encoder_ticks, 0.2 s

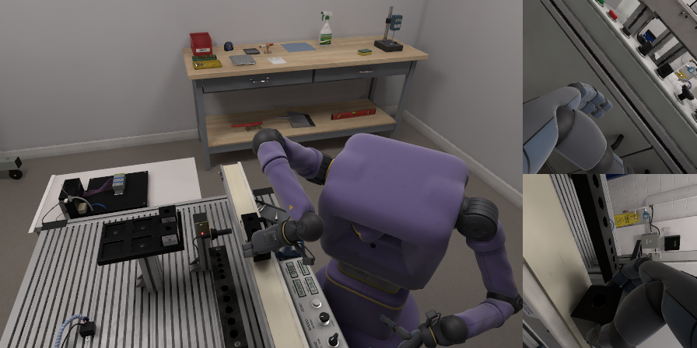R joints 152 20 -128 97 98 -110 87, 553 -255 223, -43 -43 -80, 71 -71 0, 45, tips 17 9 106, 26 70 107, 7 70 107. L joints 15 34 -17 126 63 -47 68, 485 106 -6, -8 -97 -23, -94 -1 35, 83, tips 17 11 104, 26 -92 107, 7 -92 107. Torso joints 128. Camera 1120 82 961, -70 -41 -59, -51 86 0
3781,2271,596,3147,3168,795,3043,45,17,9,106,26,70,107,7,70,107,2224,2436,1851,3477,2763,1510,2820,83,17,11,104,26,-92,107,7,-92,107,128

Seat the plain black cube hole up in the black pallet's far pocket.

3797,2270,604,3123,3169,779,3017,30,19,40,99,26,46,100,7,56,104,2224,2436,1852,3478,2763,1510,2820,83,17,11,104,26,-92,107,7,-92,107,128
